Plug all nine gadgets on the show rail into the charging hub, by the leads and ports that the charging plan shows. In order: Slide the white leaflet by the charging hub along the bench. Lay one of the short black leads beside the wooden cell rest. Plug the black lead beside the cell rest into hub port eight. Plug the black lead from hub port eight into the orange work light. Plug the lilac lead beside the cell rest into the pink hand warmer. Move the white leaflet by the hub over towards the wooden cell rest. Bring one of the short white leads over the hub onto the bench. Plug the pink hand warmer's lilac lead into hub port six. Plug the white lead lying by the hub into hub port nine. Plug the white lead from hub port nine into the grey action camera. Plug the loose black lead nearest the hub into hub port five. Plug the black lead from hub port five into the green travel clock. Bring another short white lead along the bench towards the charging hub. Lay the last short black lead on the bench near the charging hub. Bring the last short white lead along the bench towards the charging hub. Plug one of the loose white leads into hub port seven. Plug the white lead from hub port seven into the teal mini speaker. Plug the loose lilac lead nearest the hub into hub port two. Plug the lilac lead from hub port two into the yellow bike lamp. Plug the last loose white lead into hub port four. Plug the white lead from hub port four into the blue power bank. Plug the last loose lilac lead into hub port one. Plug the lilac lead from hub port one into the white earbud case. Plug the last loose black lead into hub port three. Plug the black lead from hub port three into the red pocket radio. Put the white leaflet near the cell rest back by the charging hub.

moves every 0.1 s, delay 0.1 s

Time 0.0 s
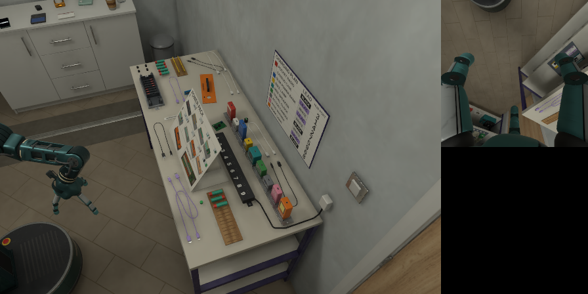C549 R365765409500600500586500550148t500416653i573542653m427542653e316691425

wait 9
R500500502500499500500
R500501511502496501500t500506500i495497500m505497500
R501501523505491501500t500512500i490494500m510494500
R501502538508485502500t500511500i490494500m510494500
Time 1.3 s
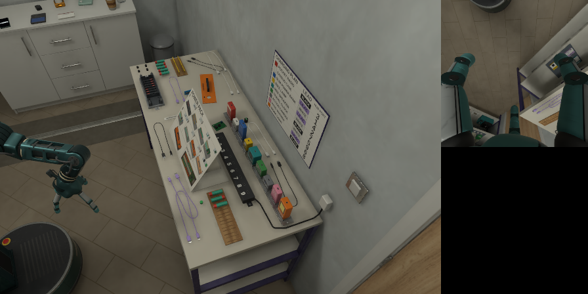C549 R365766412499600502584500554145t500419653i570540653m430540653e316691425

R501502549510481503500t500509500i491495500m509495500e499502522
R499502554511480503500t500506500i491495500m509495500e497516524
R498501552511480503500t500505500i491495500m509495500e494517523
R496500552511479502500t500505500i491495500m509495500e495513523
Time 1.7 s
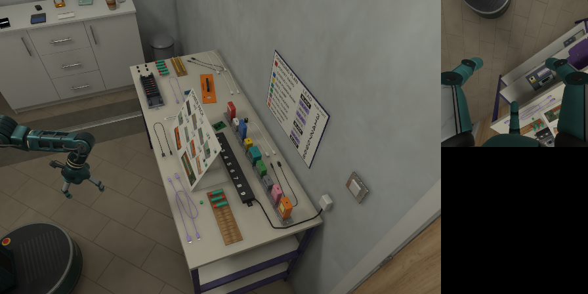C549 R365766432493599515567493574118t500432653i557533653m443533653e316692434

R494499552511479502500t500507500i491495500m509495500e495510524
R492498554511479502500t500508500i491495500m510495500
R491498554512478501500t500508500i490494500m510494500
R489497554512478501500t500508500i490494500m510494500
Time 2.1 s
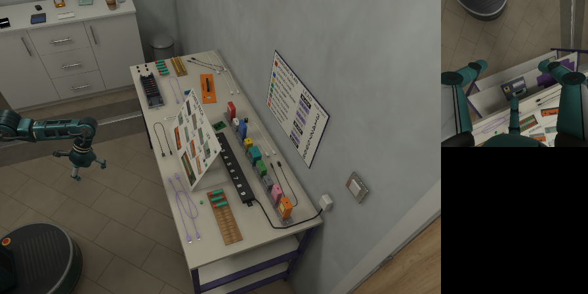C549 R362766455484595527543482589095t500440653i547527653m453527653e314697444

R487496554511478501500t500508500i490494495m510494495
R486495553511478500500t500508500i490494490m510494490
R483494552511478500500t500508500i490494486m511494485
R481493551512478500500t500511494i490494488m510494488
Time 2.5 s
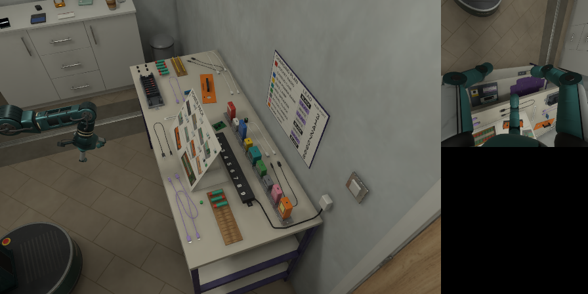C549 R356764477473590535513468594068t500450653i533519646m467519646e311701454

R480492550512478500500t500512490i491495493m509495493
R478492549511478499500t500512487i492496497m504497498
R476492549511478498500t500512489i497498499m504498499
R475492548512478498500t500510493i497498500m503498500
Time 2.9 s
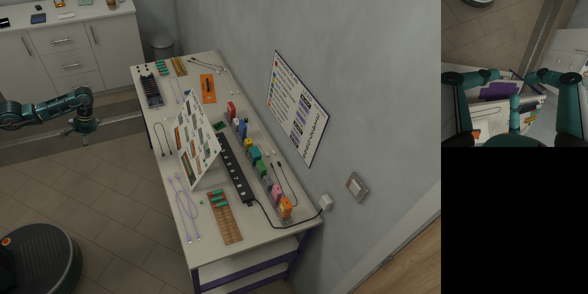C549 R347760499462584538483453587043t500465641i523513637m476514637e306704464

R474490548512478498500t500507497
R472489547512478498500t500505499i499499500
R470489545512477498500t500497502i495497497m505497497
R468489544512477497500t500493502i500500499m500500499
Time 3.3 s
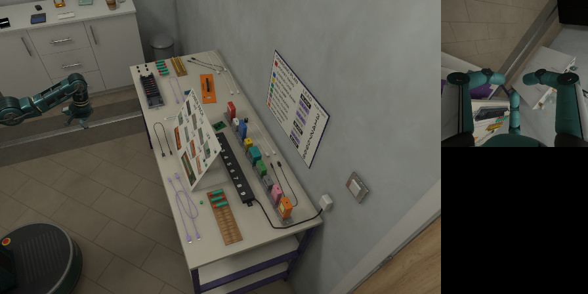C549 R335756518452579538456441567033t500474637i521512637m479512637e300708473

R467488543512478496500t500499499i501500500m499500500
R466487542512478496500t500505498
R465487541512478496500
R464487539512478496500
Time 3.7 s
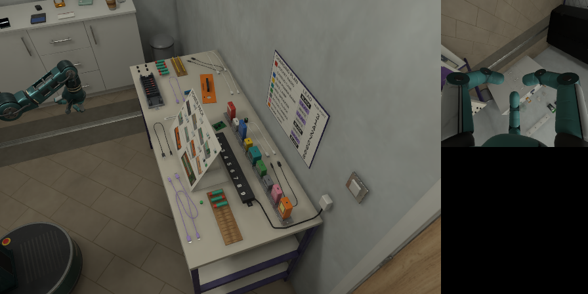C549 R321751536444576533434435538033t500473637i521512636m479512636e293710481

R462487538512478496500
R461486537513478496500t500501500
R460485536513478495500
R459485534514479495500
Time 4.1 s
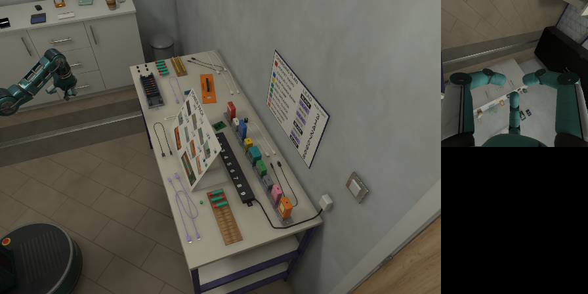C549 R305745552439574528423436503032t500475636i521512636m479512636e285711489

R458485532514479495500
R461486528512481495500
R466487524511484496500
R474490518509488497500
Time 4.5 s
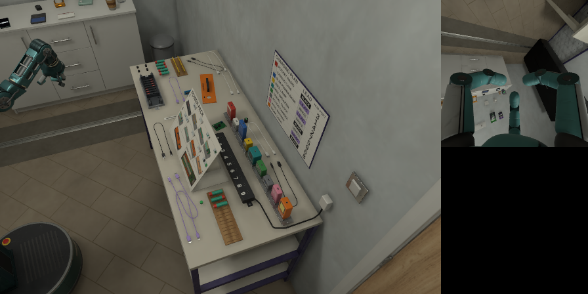C549 R288739565438575523422445470032t500476636i521512636m479512636e277712495

R481493513506491498500
R489496507503495499500
hold
R500500500501500500500
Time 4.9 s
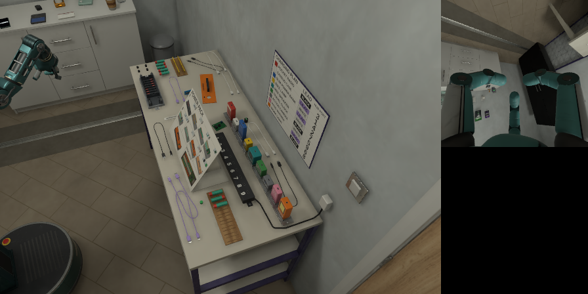C549 R281737570437575521425450457032t500476636i521512636m479512636e273711498

hold
hold
hold
B502500496
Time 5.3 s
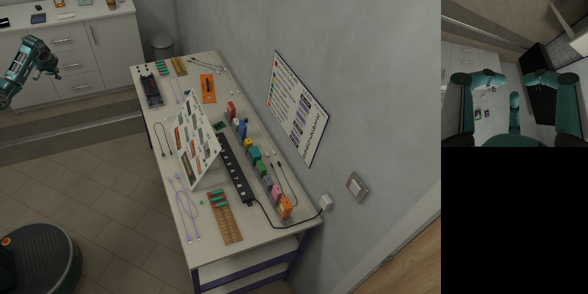C549 R281737570437575522425450457032t500476636i521512636m479512636e273712498

B505500489
B509500479
B513500469
R503501499 B518499459
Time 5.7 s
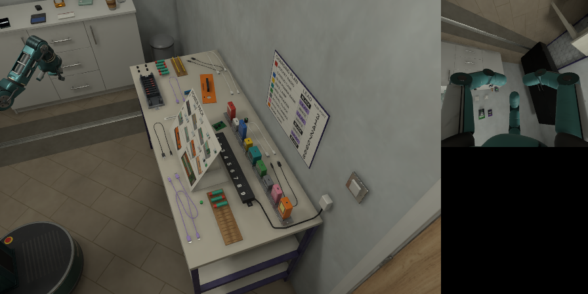C549 R289737568439575524423450460032t500476636i521512636m479512636e276712497

B522499450
R503500499 B525499443
B527498437
B530498429
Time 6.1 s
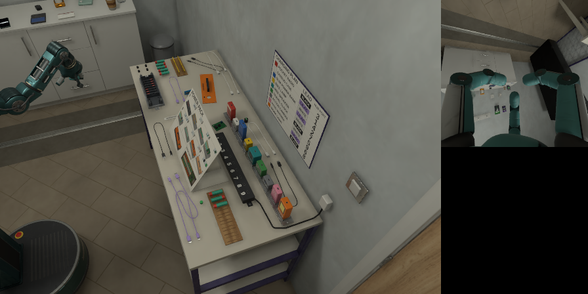C549 R318737560443575533418450472032t500476636i521512636m479512636e294712492

R501500499 B533498426
B535498422
R502500499 B536497417
B537497415
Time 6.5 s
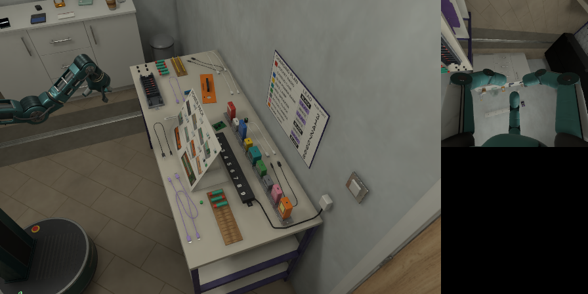C549 R359737539451575545414450490032t500476636i521512636m479512636e319712479

B537497416
B537497417
B536497417
B535497421
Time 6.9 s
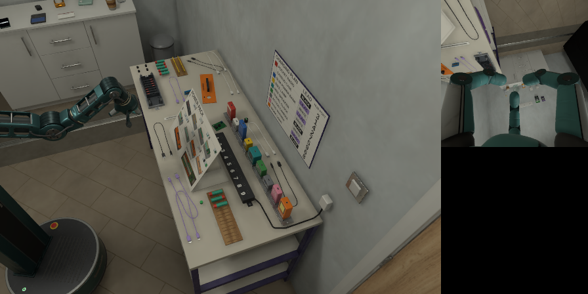C549 R398737506464575556414450512032t500476636i521512636m479512636e344712458

B533497425
B531498430
B528498437
B526498442
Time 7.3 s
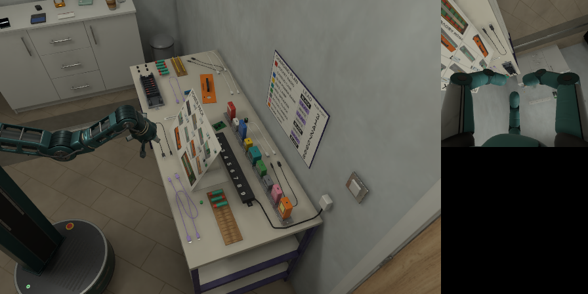C549 R424737471476575562419450530032t500476636i521512636m479512636e361712434

R498499501 B522498449
B518499459
B514499469
R498499502 B510499477
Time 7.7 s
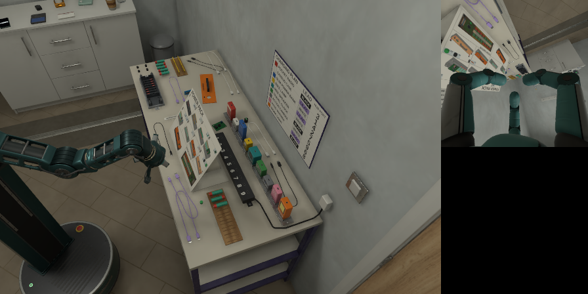C549 R436737445485575565424450541032t500476636i521512636m479512636e370712416

B506499486
R499500503 B504499495
B510499499
B521499500
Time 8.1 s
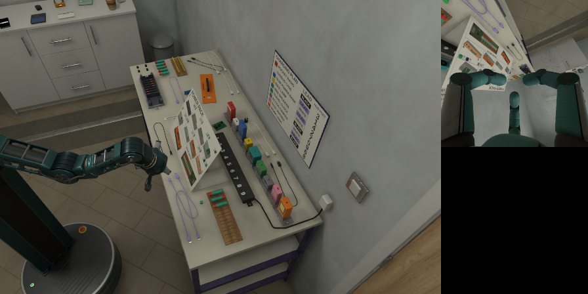C549 R439737439488575565425450543032t500476636i521512636m479512636e372712411

B534499501
B546500505
B555500506
B562500504
